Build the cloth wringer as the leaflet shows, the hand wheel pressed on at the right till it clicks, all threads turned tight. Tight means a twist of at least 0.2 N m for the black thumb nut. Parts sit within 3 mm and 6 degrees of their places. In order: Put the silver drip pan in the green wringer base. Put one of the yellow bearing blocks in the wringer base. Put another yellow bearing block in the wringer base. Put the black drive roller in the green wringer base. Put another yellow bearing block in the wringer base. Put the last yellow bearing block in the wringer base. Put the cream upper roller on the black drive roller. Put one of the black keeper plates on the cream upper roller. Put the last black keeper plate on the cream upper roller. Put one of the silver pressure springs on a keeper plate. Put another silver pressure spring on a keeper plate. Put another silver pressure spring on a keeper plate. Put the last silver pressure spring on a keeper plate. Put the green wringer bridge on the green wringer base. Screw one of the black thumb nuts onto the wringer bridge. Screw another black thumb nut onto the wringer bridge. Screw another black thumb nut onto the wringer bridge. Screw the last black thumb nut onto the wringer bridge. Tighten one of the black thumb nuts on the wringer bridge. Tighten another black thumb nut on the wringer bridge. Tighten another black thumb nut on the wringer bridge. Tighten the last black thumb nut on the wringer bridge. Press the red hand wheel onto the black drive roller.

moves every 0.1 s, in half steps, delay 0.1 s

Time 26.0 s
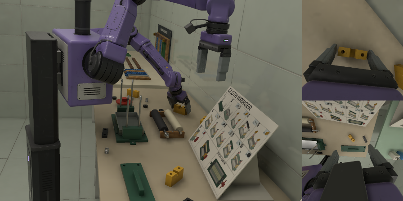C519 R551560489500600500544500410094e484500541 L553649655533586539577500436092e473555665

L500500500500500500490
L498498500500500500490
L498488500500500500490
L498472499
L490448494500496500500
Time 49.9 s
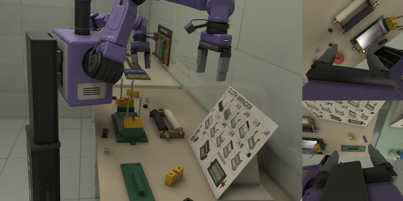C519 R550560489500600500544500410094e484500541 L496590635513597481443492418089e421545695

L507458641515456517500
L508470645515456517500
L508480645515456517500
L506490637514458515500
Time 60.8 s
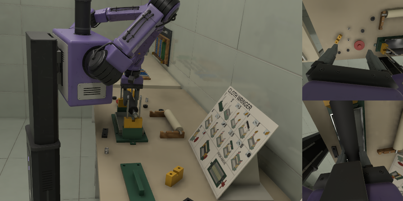C519 R486625589500600500598500519039e511512534 L499581683500600500492500400089e417541695

R498540499
R498536499
R500526498
R500514500
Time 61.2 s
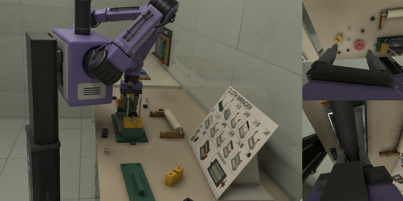C519 R486631589500600500598500519039e511513539 L499581683500600500492500400089e417541695

R500504500
hold
hold
R500504500500500500514
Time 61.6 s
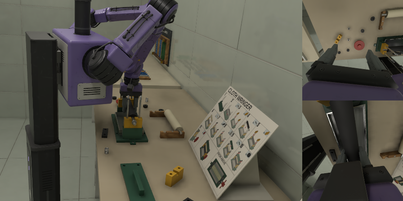C519 R486633589500600501598500519039e511514541 L499581683500600500492500400089e417541695

hold
hold
hold
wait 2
R501478498e507496480
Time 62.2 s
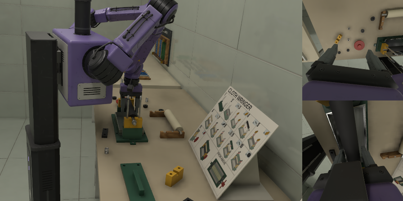C519 R486634589500600501598500519053e510514541 L499581683500600500492500400089e417542695

R505458497e510490458
R522434488e514484426
R542424477e516486403
R569426464e524492382
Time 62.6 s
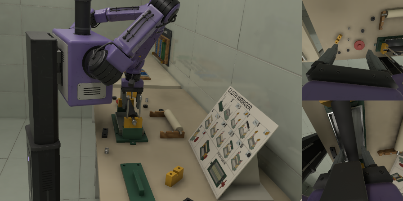C519 R488626588500600501598500519053e512512535 L499582684500600500492500400089e417542695

R591432454e523502372
R606438446e520512369
R609442443e511518373
R611442441e505522381
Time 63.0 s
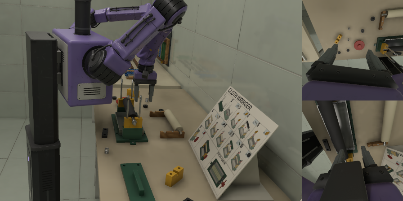C519 R503615581500600501598500519053e515512515 L499581683500600500492500400089e417542695

R611442443e497526393
R611442443e494528404
R611442443e491528418
R611442443e490526430
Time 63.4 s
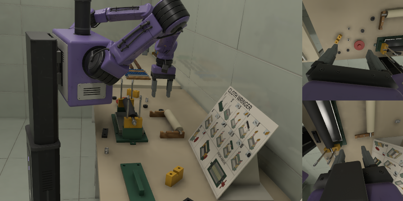C519 R521605571500600501598500519053e516517495 L499581683500600500492500400089e417542695

R613442442e491524442
R613442442498500499500e492522453
R613442442
R613442442
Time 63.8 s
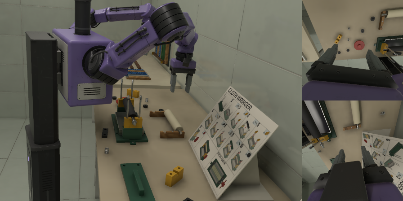C519 R539595562499600501598500519053e514521484 L499581683500600500492500400089e417542695

R611442443
R602446447
R589454452
R565466465
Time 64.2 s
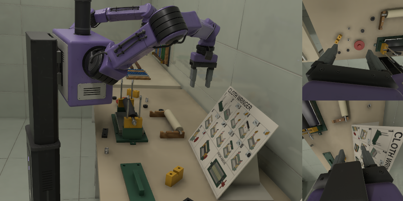C519 R557586553499600501598500519053e514523481 L499581683500600500492500400089e417542695

R545478476
R524488488
R511494495
hold
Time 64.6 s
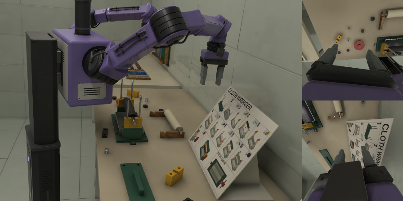C519 R564582549500600501598500519053e514523481 L499581683500600500492500400089e417542695

hold
hold
B500500496
B500500482
R500500498 B500500463
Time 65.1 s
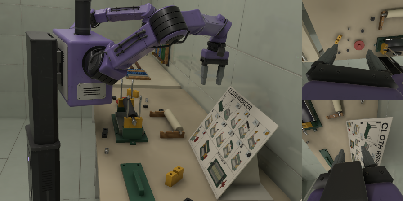C519 R565582548500600500598500518053e514523481 L500581683500600500491500400089e417542695

L503498495 B500500448
R502500491 B500500441
R500500494 L503498495 B500500441
B500500449
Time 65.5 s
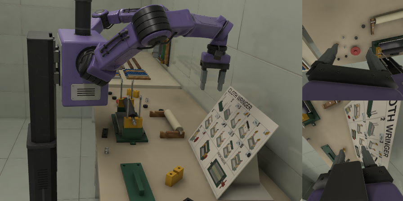C519 R561582525500600500600500503053e502523469 L518581669500600500476500403089e435541694

B500500463
R499498504 B500500482
B493500496
R501500506 L497500505 B478500500
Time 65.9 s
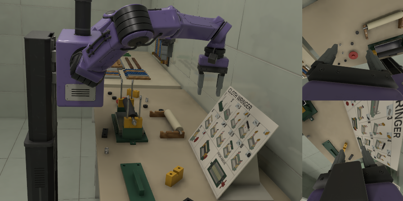C519 R556582513500600501600500494053e490523461 L527581660500600501467500406089e451541692

L492498502 B463500499
B456500497
B457500497
B467500497
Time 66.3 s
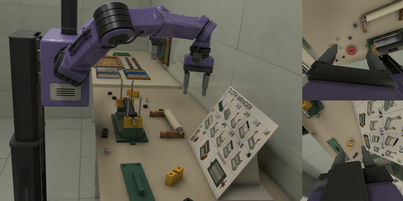C519 R544582511500600500600500494053e477523458 L514582658500600500467500406089e438541689

B484500499
hold
hold
hold
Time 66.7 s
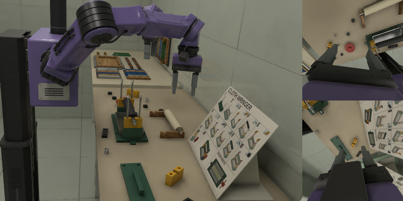C519 R535582508500600500600500493053e468523456 L506581655500600500467500406089e430542688

hold
hold
hold
hold
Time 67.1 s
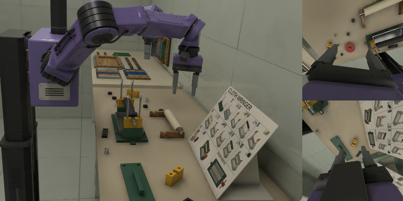C519 R534581508500600500600500493053e468523456 L505581655500600500467500406089e430541688

hold
hold
hold
R496514493500492500504 L492510510500492500500
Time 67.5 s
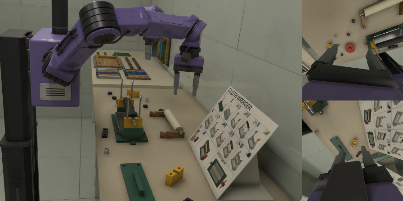C519 R535582508500600500600500493053e469523456 L506581656500600500467500406089e430542688

R498536486500482500515 L490526525500482500500
R499568473500466500500 L483550548500466500500
R497596464500452500512 L474568569500452500503
R494614454500442500500 L467582581500442500500
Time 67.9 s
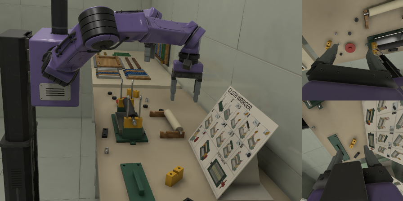C519 R535589505500600500600500506080e469526454 L504587661500600500479500402091e427544689

R492622453500438500512e502584450 L463588588500438500500
R493626450500436500500 L463592590500436500500
R493628450500434498500 L463592590500436500500
R495628450500434498500 L463594590502436500500
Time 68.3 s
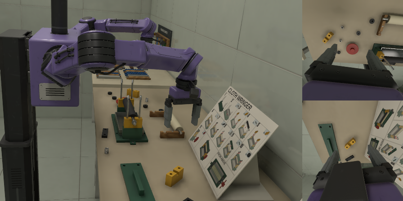C519 R534609497500600500591500541092e469539446 L498601675500600500515500401092e418552694

R493624450500436498500 L463594590502436500500
R494612454500442498500 L463592590502436500500
R494598460500450498500 L464592592500436500500
R496572470500462500500 L461592590500436500500
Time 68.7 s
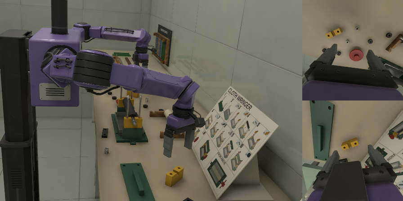C519 R533630489500600500571500571092e468550441 L492617690500600500550500413092e409560695

R497548480500474500500 L463590590500436500500
R499526490 L465582581502442500500
L471572571502450500500
L478552553502462500500
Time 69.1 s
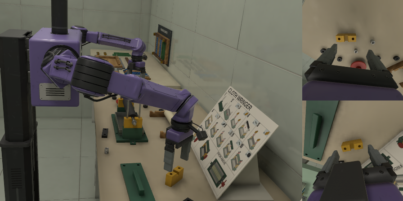C519 R532638486500600500560500580092e468554440 L486632705500600500577500437092e404565695

L486534535502474500500
L492516518
L496508509
hold
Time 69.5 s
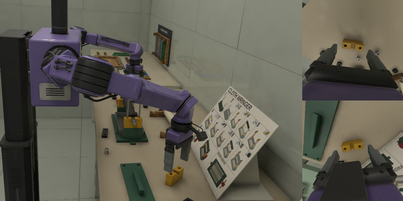C519 R532638486500600500560500580092e468554440 L484638711500600500586500449092e403566695

R500500500 L500502500500500500500
hold
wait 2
R500512500 L500510500
R500524500 L500522500
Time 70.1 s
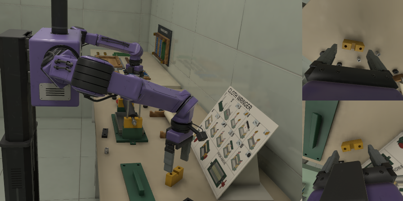C519 R532638486500600500560500580092e468554440 L484638711500600500586500449092e403567695

R500544500 L502544500
R500556500e517512508 L502556500
R500554500e517514508 L502554500
R500542500500498500500 L500540500500500500500
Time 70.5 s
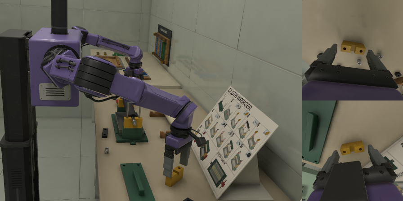C519 R532644486500600500560500580092e470555441 L484644711500600500586500449092e405566696

L500522498
R498510500
hold
R500500500500500500460 L500502500500500500460
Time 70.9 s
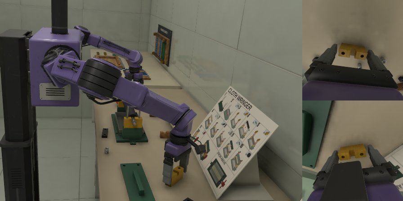C519 R532650486500600500559500581092e472556442 L484649711500600500586500449092e407566696

R500500498500500500460 L500500500500500500460
R500500498500500500460 L500500500500500500460
R500500500500500500490 L500500500500500500490
R500498500500500500490 L500498500500500500490
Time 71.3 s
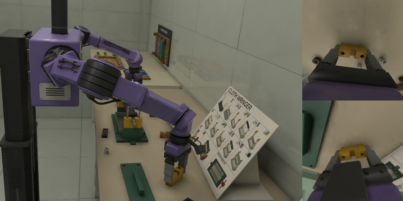C519 R532650486500600500559500581075e472556442 L484649711500600500586500449076e407566696

R500490500500500500490 L500488500500500500490
R500476500 L500474498
R496454507500502500500 L499452490500498500500
R488436519500506500500 L498434476500494500500
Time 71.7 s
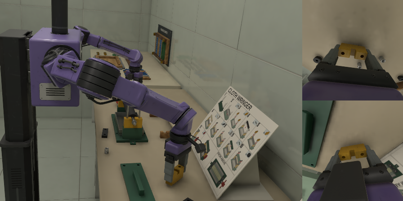C519 R532648486500600500559500581075e471556442 L484647711500600500586500449076e406566696

R477422539500512500500 L498420451500488500500
R465418558500518500500 L498416426500482500500
R457416575500522500500 L497414406498478500500
R452416585500524500500e506462515 L494414394499476502500
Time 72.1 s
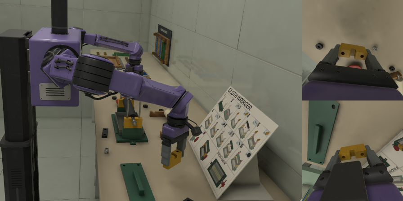C519 R528635493501600500565499576075e468553441 L484634702501600501590500455076e401567695

R449414590500526502500e509454520 L492414388499476502500
R447414592500526502500e513446528 L492416388499474502500
R448414594500526502500e515436535 L494414388500474500500
R448414594500526502500e515430542 L493414386500474500500
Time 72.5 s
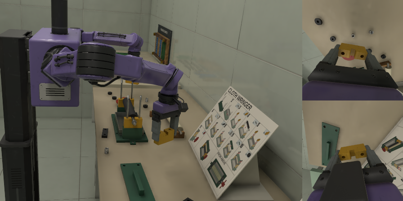C519 R520620508501600500575499566075e469546443 L483620684500600500595500469076e399568695

R448414594500528502500e514424548 L493414386500474502500
R446414594500528502500e510422553 L493416386499474502500
R446416594500528500500 L493416386499474502500
R446418594500526500500 L493418386498474500500
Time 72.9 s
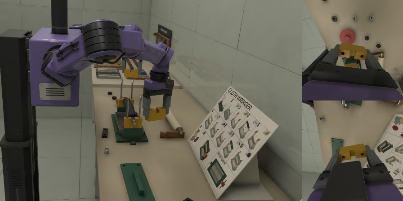C519 R512606523500600500585500553075e472533451 L482606665500600501599500484076e404563695

R446428596500526502500 L493428384498474500500
R445442599502528501500 L492442380498472500500e559438487
R441464602502530501500 L493464376498470500500e563436482
R442482604502530501500 L492484374498470500500e567442479
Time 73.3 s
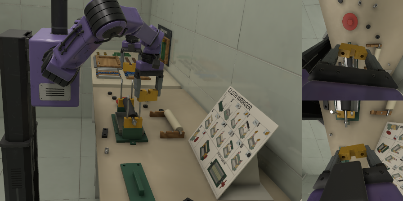C519 R503595539501600499592500539075e472520463 L481594646500600501600500499076e412553694

R445502599502528501500 L492504380498472500500
R451514589502524501500e511468584 L493514392498476500500
R462516570502520500500e511480565 L494516419498482500500
R473512548502514500500e508488546 L496512443498488500500
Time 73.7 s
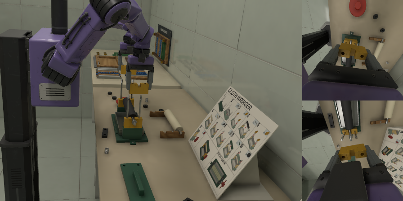C519 R494595555500600499597500524075e473511478 L480594627500600501599500515076e423543690

R484506527 L498508468
R493504512 L500504484498496500500
R497502505
L500500498
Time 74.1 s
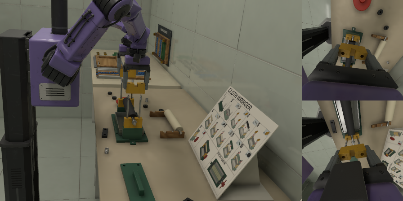C519 R491596560501600500598499519075e473510484 L479596621500600500598500519076e428540688

hold
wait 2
R500506500 L500506500
R500512498500500502500 L500512498
R498516499 L500518498
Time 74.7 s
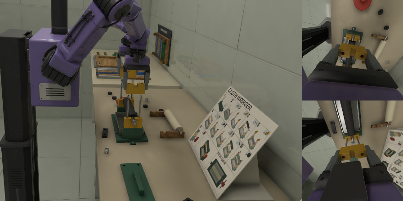C519 R491596560501600500598499519075e474510484 L479596621500600500598500519076e428540688

R498518499 L500518498
R500516500 L500518500
R500514500 L500514500
hold
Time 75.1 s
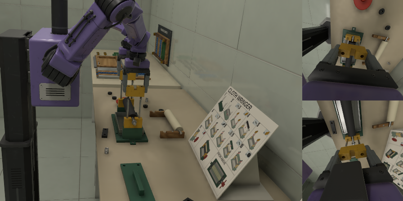C519 R491599560500600500598500519075e475510484 L479599621500600500598500519076e429541688

hold
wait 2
R500504500 L500504500
R500510500 L500510500
R500518500 L500518500
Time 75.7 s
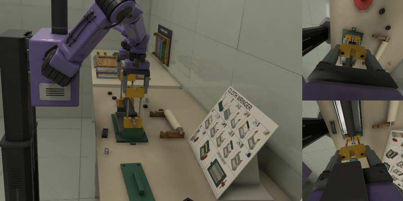C519 R491600560500600500598500519075e475511485 L479600621500600500598500519076e429541688

R500522500 L500520500
R500520500 L500520500
R500514500 L498516500
R500508500
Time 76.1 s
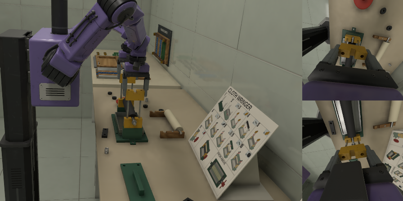C519 R491604560500600500598500519075e476511486 L480603621500600500598500519076e429542688

hold
hold
hold
R500506498 L500506500
R500516498 L500516500
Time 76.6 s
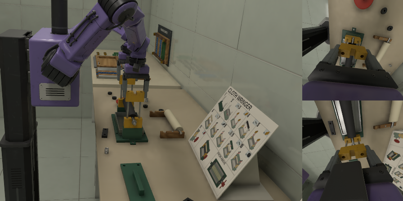C519 R491605560500600500598500519075e477511486 L479604621500600500598500519076e429543688

R498534499 L500534498
R498550500 L500550500
R500562500 L500562500
R500566500e527520526 L500566500
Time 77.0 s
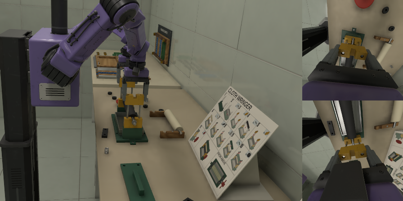C519 R491609560500600500598500519075e478512488 L479609621500600500598500519076e430544688

R500564500e527522524 L500564500500500498500
R498558500e524520523 L498558499
R500542500 L500542500
R498528500 L500528500
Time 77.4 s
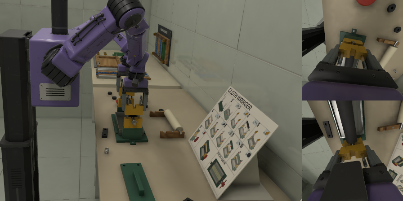C519 R491620560500600500598500519075e483516493 L480620621500600500598500519076e433548689

R500514500
hold
hold
hold
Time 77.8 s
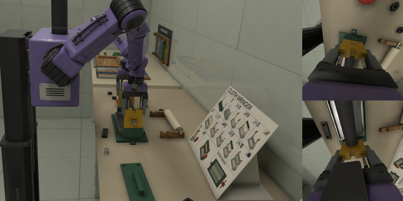C519 R491624560500600500598500519075e484517494 L480624621500600500598500519076e433549689

R500502498500500500514 L500502500500500500514
hold
hold
hold
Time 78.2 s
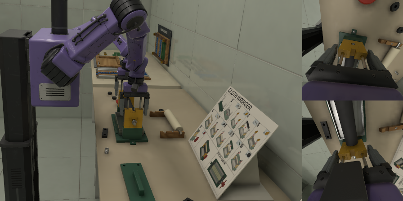C519 R491624560500600500598500519089e484517494 L480624621500600500598500519090e433549689

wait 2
R500484500 L500480500e496500501
R500464500 L500456500
R500432500 L503422505500498500500
R498406500 L507398511500496500500
